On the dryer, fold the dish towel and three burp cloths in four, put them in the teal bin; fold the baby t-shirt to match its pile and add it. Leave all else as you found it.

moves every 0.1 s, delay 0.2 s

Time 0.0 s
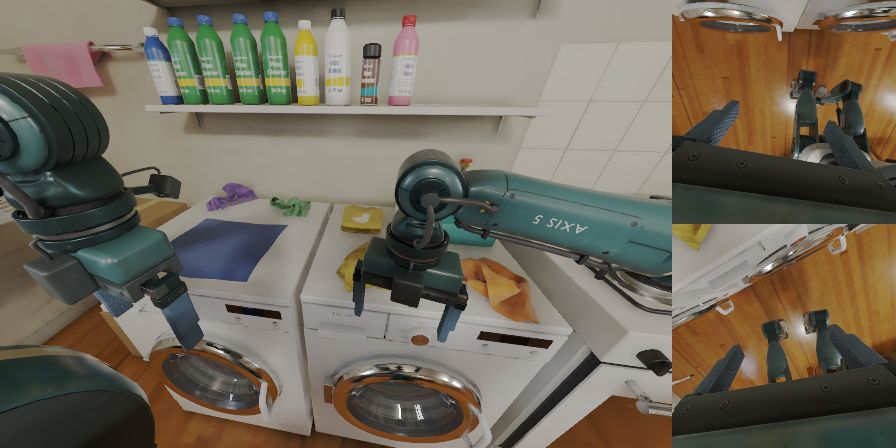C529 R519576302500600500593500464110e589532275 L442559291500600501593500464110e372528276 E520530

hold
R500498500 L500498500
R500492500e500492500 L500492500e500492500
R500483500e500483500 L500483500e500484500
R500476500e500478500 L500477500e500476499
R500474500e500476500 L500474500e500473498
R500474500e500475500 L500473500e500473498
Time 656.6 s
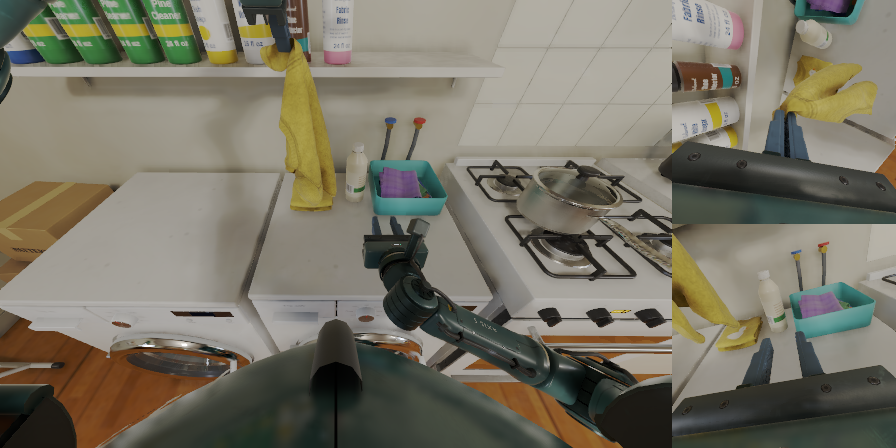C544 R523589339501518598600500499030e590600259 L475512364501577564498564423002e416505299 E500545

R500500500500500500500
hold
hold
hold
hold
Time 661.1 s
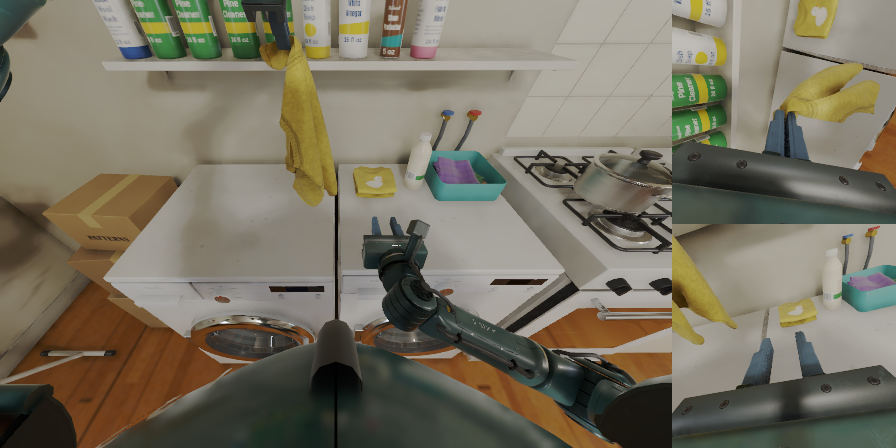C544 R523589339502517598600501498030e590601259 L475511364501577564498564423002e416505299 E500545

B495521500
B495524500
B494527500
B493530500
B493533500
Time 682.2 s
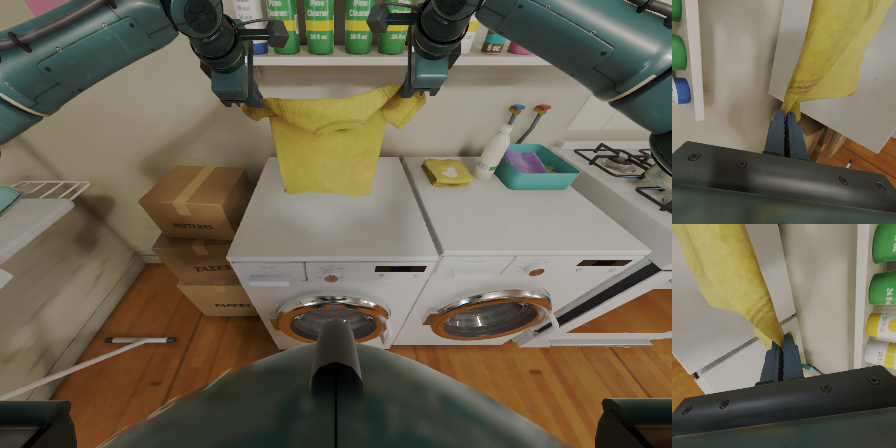C544 R533534376504571571501429571002e590521298 L456537377504571570499571429002e397524297 E500545

R499508517500501499500 L500512518500501499500
R500510518500501499500 L500513518500501498500
R500511518500501499500 L501514517e505506504
R500512518500501499500 L501515517501501499500e506503504
R500513518500501499500 L500516518501501499500e506505504
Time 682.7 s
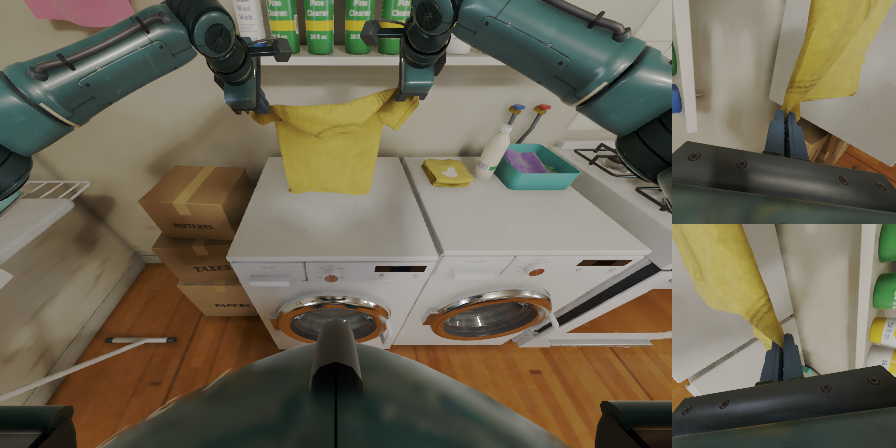C544 R532539385506570571501429571002e585523301 L456543386506571570499571429002e400528299 E500545

R500513518501501499500 L500516519500501498500e507510505
R500512519501501498500 L500516519500501498500e508510506
R500514519500501498500 L500516518
R500515519500501499500 L500517518501501499500
R500516517501501499500 L500519517
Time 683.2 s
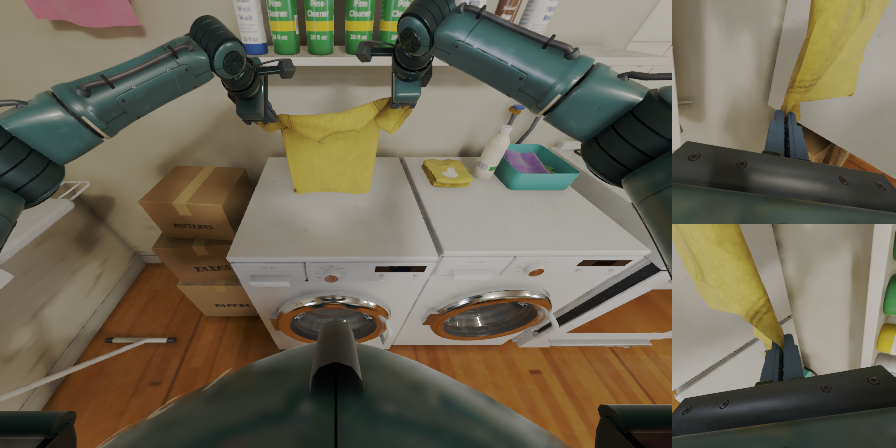C544 R533546395509570571501429570002e579526303 L456552396509570570500571429002e403532302 E500545

R500518514 L500520514501501499500
R499521510501501500500 L501522510
R501523507501501500500 L500523507501500500500
R500523501502500500500 L501522502502500500500
R501520495503500500500 L500518497503500500500
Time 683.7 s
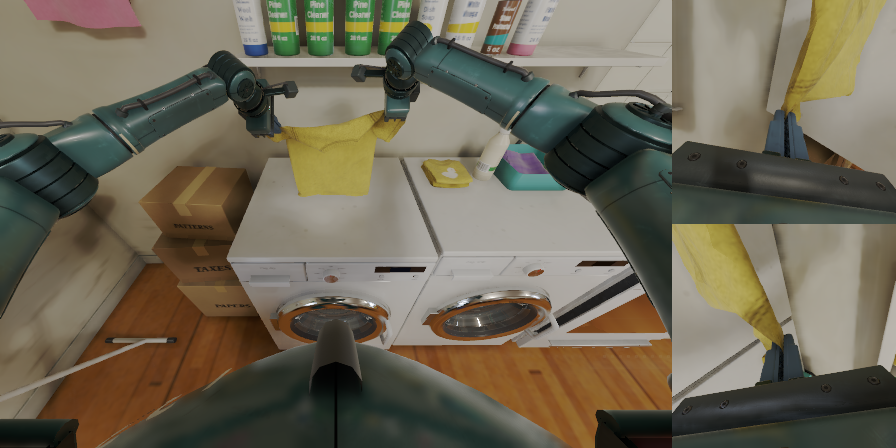C544 R533556403511570571501429570002e573531306 L456563404511570571500571430002e408537304 E500545

R500518486503500500500 L500514490504500500500
R500517481504500500500 L499512486504500499500
R500517478504500500500e522507492 L500512485504500499500
R501516479504500500500 L500511485504500500500e486506492
R501515479504500500500 L500511484504500500500e486504492
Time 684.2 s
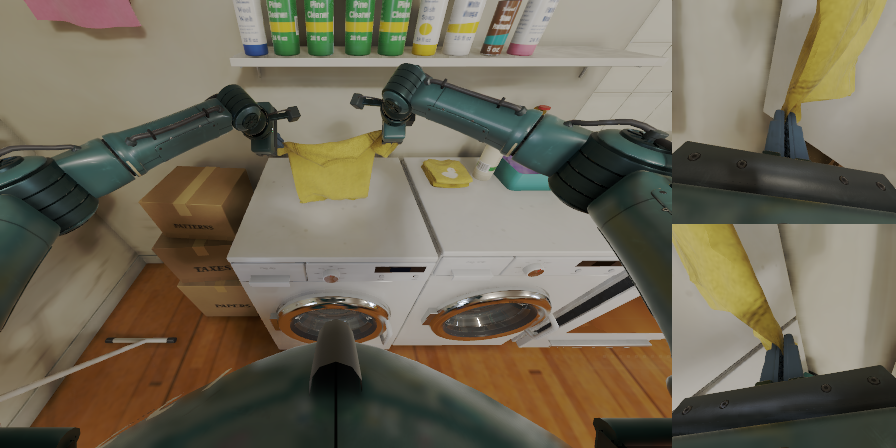C544 R533566399511566574501425566002e579537304 L456572401511566575500575434002e403543302 E500545

R500516479504500500500 L500510484504500500500
R500515479504500500500 L500511484504500500500
R500514479505500499500 L500511484505500500500
R501515480505500499500 L500512483505500500500
R500514480505500500500 L500511483505500500500
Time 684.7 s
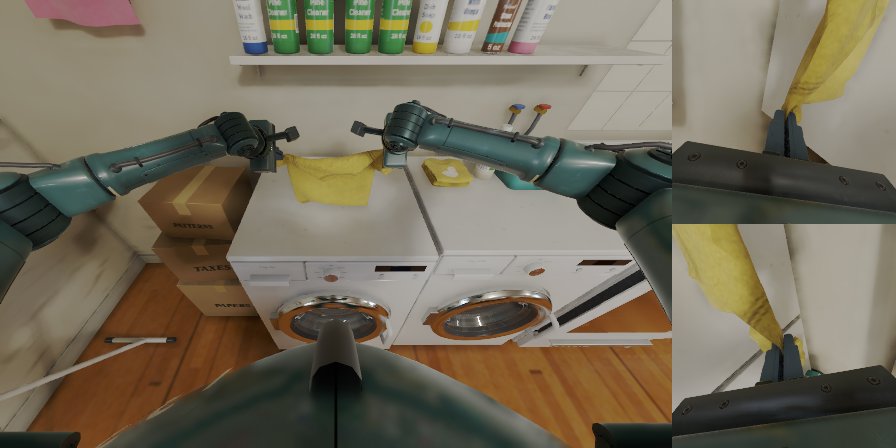C544 R532573387511560579501420560002e588541300 L456577393511560579500580440002e396546298 E500545

R500514480505500500500e509507494 L500511484505500500500
R500514480505500500500 L500510484505500500500
R500513481504500500500 L500510484505500499500
R501513481504501500500 L499510484505500499500
R500513482504500500500 L500510485505500500500
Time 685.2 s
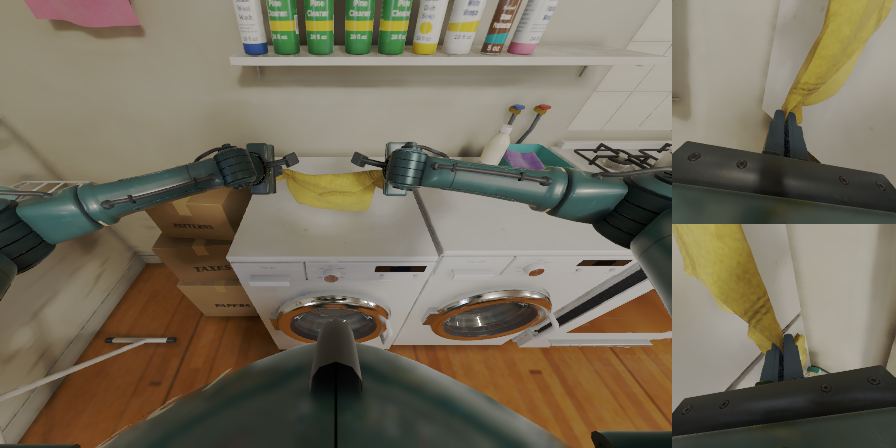C544 R532581376511552585500415552002e594546297 L456583384512552585499585448002e390551293 E500545

R500512482505500500500 L500510486505500500500
R500512484505500500500 L500510486505500500500
R500513485505501499500 L500510487505500500500
R500513486506500499500 L500510487505499500500
R500513486506500500500 L500510488505499500500
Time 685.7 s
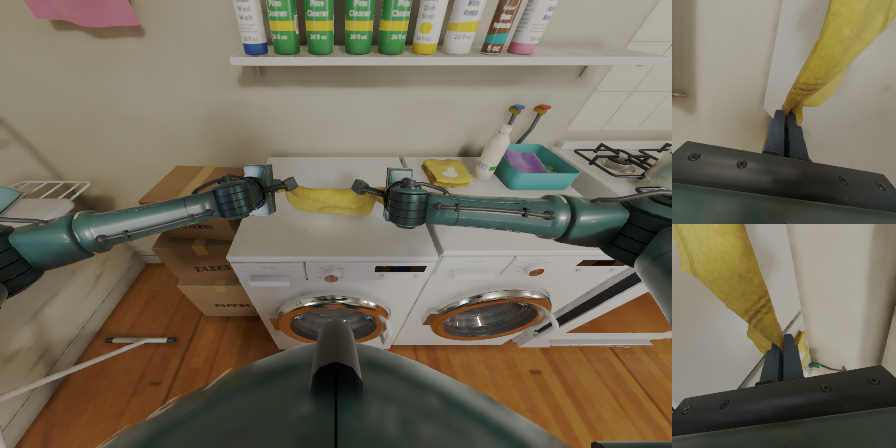C544 R532588367511545589501411545002e597552294 L456588376512544589500590455002e386557288 E500545

R501512487505500500500 L500510488506500500500
R501511488505501500500e500507498 L500510489506500500500
R500511489505500500500 L500509490505500500500
R500510490505500500500 L500508490504500500500
R501509490504500500500 L500508491504500500500
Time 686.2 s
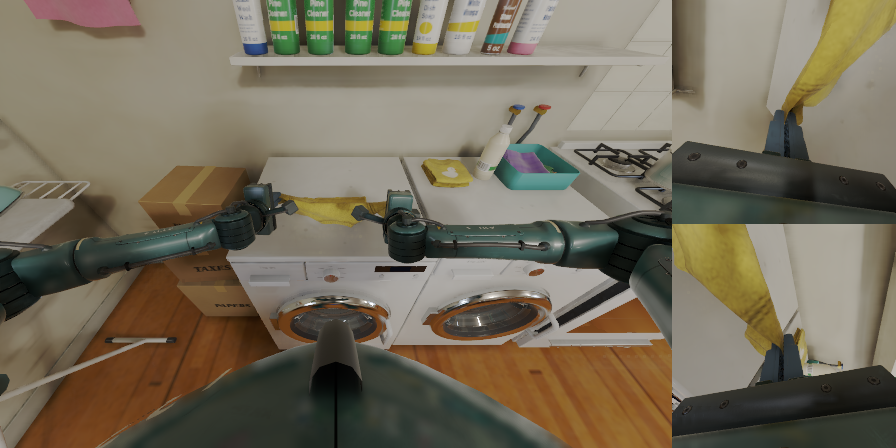C544 R532594359512536593500407536002e598557292 L456594370511535593500593464002e385563283 E500545

R500509490504500500500 L500507492504500500500
R500508491504500500500 L500506492504500500500
R500507492503500500500 L500505493504500500500
R500506493503500500500 L500505493503500500500
R500505494 L500505495502500500500
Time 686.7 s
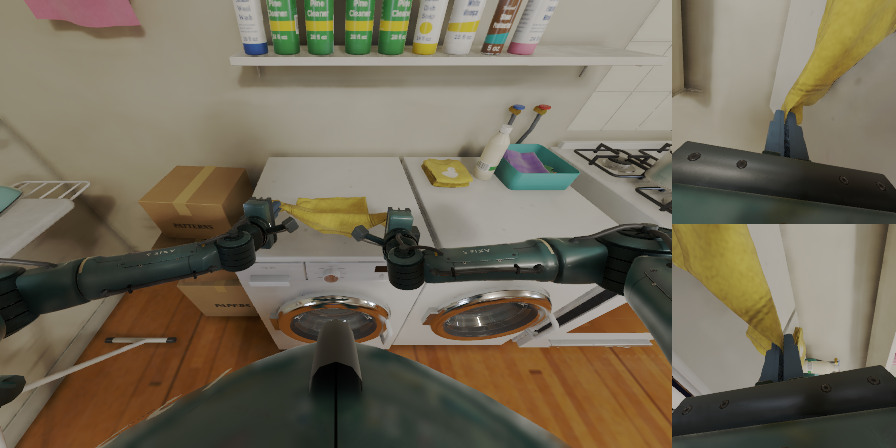C544 R532599354511529595501404529002e598562290 L456598365511529595500596471002e384568280 E500545

R500503497 L500503497
R500501499501500500500
hold
hold
L500500500501500500500
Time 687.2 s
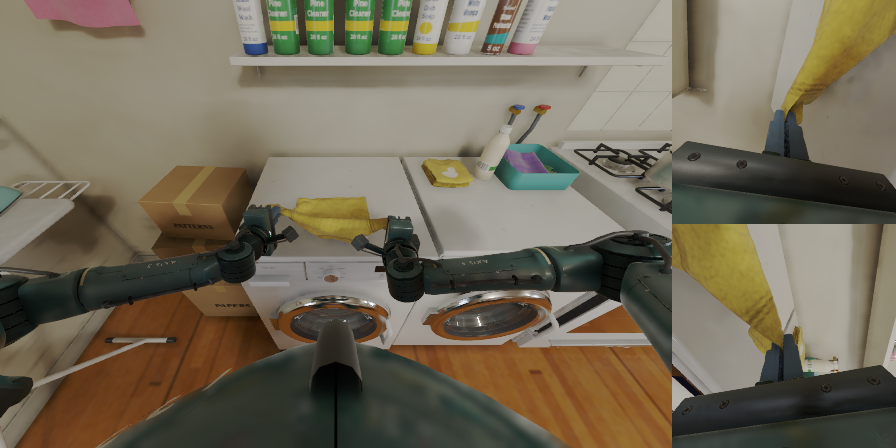C544 R532601352511526596501403526002e598564289 L456600363511526596500597474002e384570278 E500545

hold
hold
hold
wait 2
R500500499 L500500498
R500501496501500499500 L500501496501500500500e499499500
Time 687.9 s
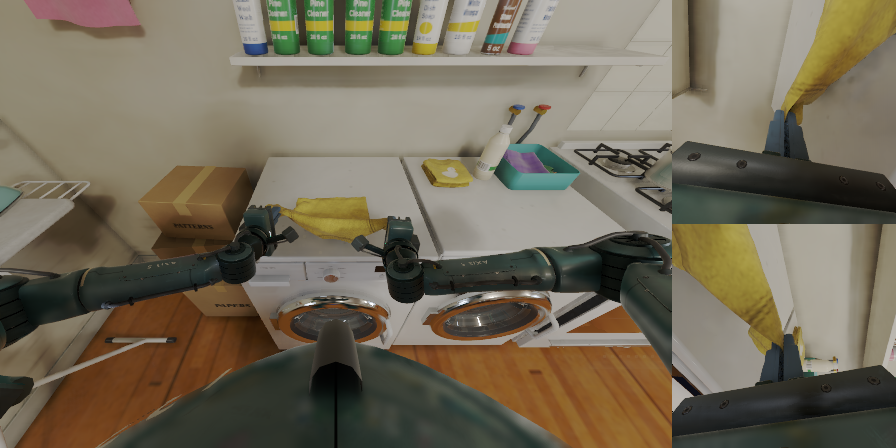C544 R532601352511525596501403525002e597564289 L456600363511525596500597475002e384570278 E500545

R500502494 L499501494502500500500
R500502493502500500500 L499501492
R501502491502501500500 L500502491502500499500
R501502490503501500500 L500502490503500499500
R500502490503500500500 L499502489503500500500
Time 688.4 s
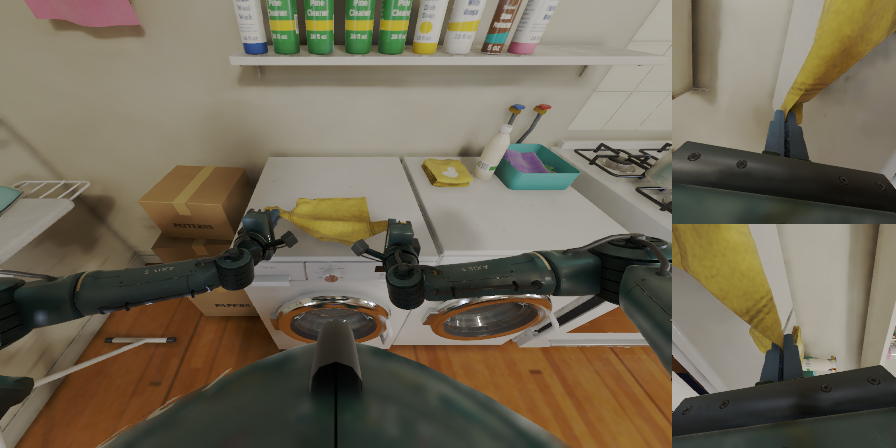C544 R532602349511523597500403524002e598565289 L456600360512523597500597476002e383570278 E500545

R500503490503500500500 L499503489503500500500
R501505490503500500500e498504499 L500505490504500500500
R500507491504500500500 L500507491504500500500
R500510492504500500500 L500510492504500500500
R500513493504500500500 L500512493504499500500
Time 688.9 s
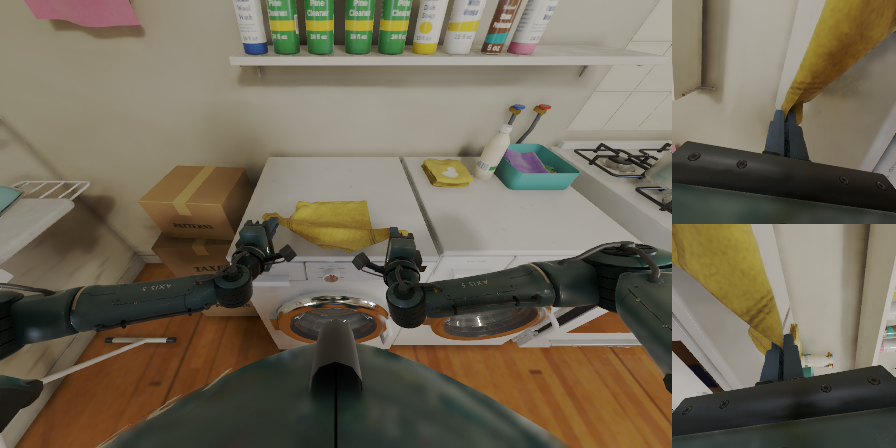C544 R532603344512518598500402518002e597568288 L456602354512518598500598482002e382572274 E500545

R500513494504500499500 L500513494504499500500
R500513495504500500500 L500513495504500500500
R500514497504500500500 L500513496504500500500
R500514498503500500500 L501513496503500500500
R500514498502500500500 L500514497503500500500e504505500
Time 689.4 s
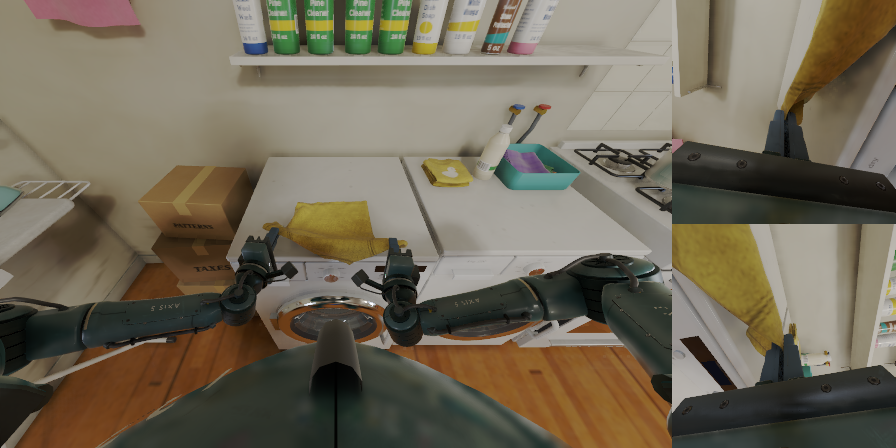C544 R532610340512511599500401511002e595573286 L456609351511511599500599489002e383577272 E500545

R501513498502500500500 L500513498503500500500
R501513498502500500500 L500512498
R500512498502500500500e494506501 L500512498501500500500
R500512498502500500500 L500511498502500500500
R500510499502500500500 L500511498502500500500
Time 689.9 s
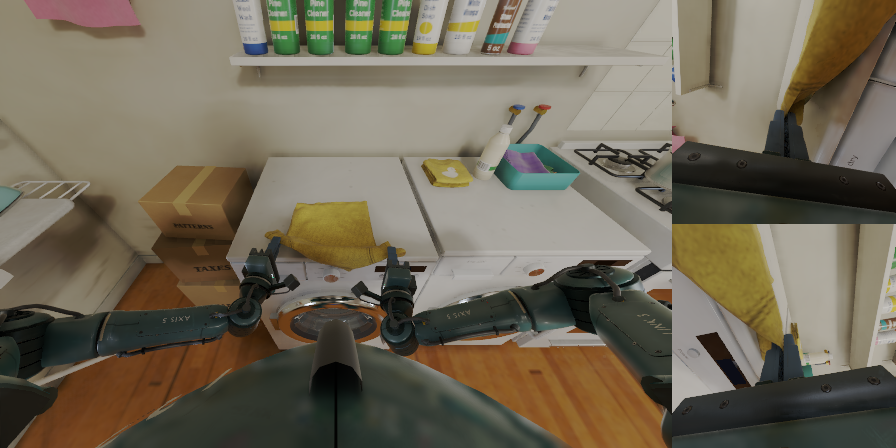C544 R532617339512507599500400507002e593577285 L456616349511506599500600494002e385581271 E500545

R501510499 L500509498
R500508499501500500500 L500508499501500500500
R500507499 L500507499
R500506499501500500500 L500506499501500500500
hold
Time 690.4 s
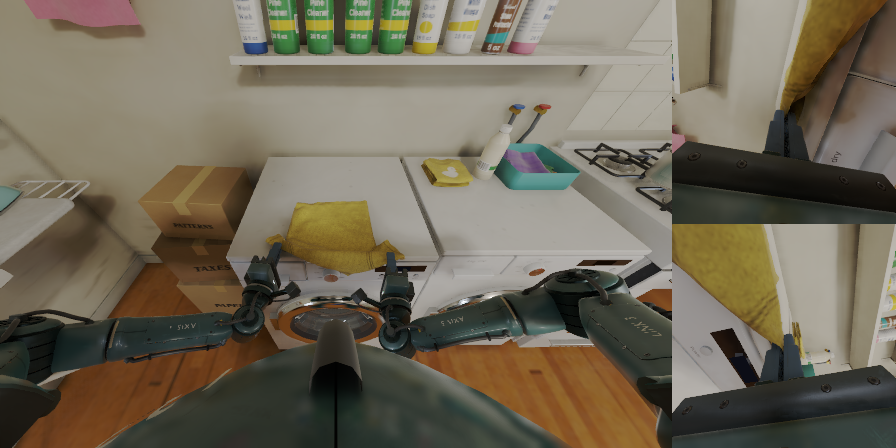C544 R532622339512504599500400504002e591580285 L456621349512504599500600496002e387583270 E500545

R500501500
hold
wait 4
L500499500500500500510
L500499500500500500507
L500498500
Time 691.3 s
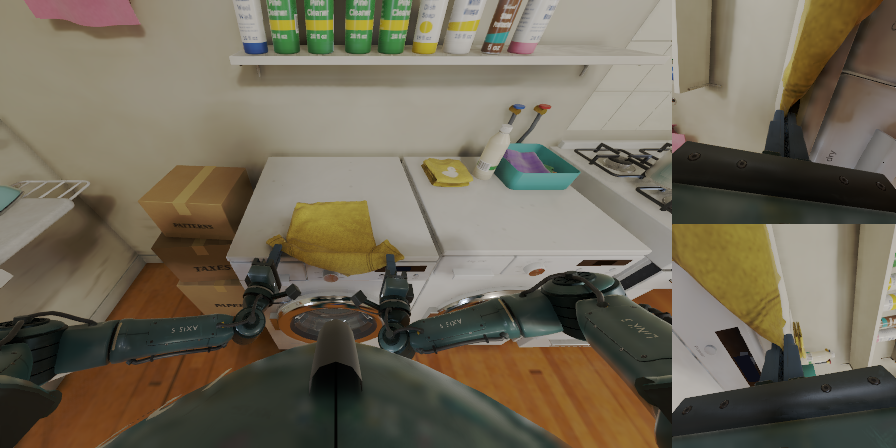C544 R532623338511504599500400504002e590581284 L456622348512503599500600497002e388584270 E500545

L500498500500500500506
L500498500
L500498500
hold
hold
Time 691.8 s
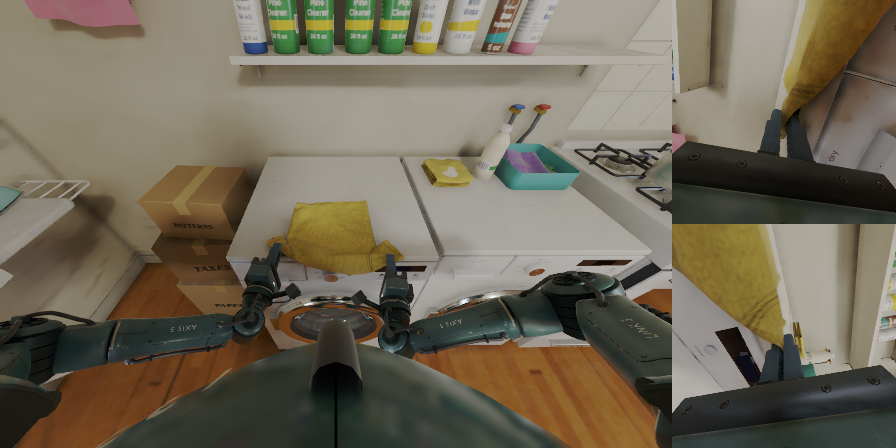C544 R532623338511504599500400504002e590581284 L456621348512503599500600497009e387584270 E500545

hold
hold
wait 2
L500500494
L499500488
L498499483
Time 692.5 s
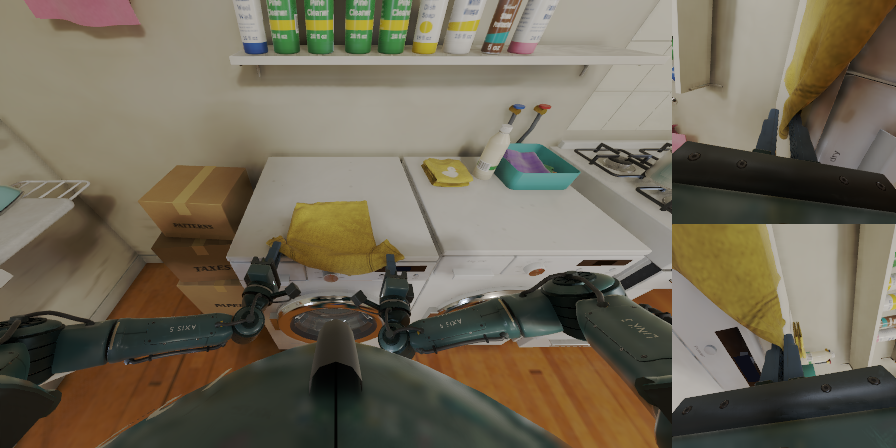C544 R532623338512504599500400504002e590581284 L456620348512503599500600497015e387584270 E500545

L498498482
L499493487497501500500
L501486494493501501500e490486501
L502478501490502501500
L504476506488502502500
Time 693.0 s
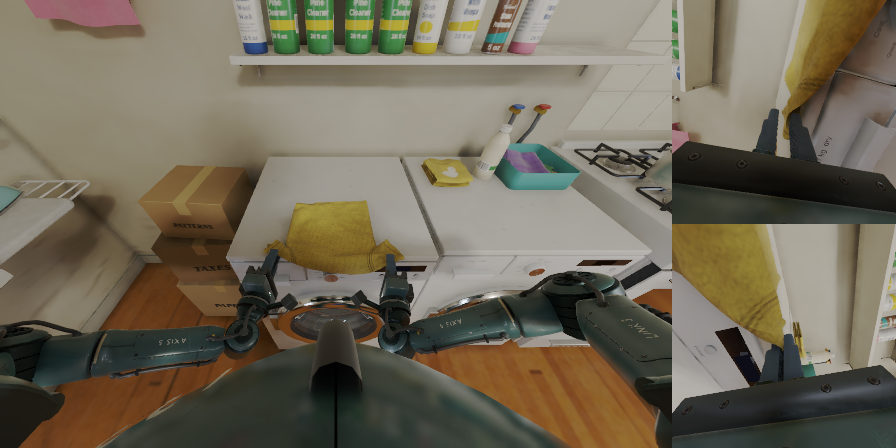C544 R532623338511504599500400504002e590581284 L455619341512505599500600495015e384583267 E500545

L506478511487502503500
L509483517486503503500
L512489523484503503500
L515494528483503503497
L515496531483503503500e514481531
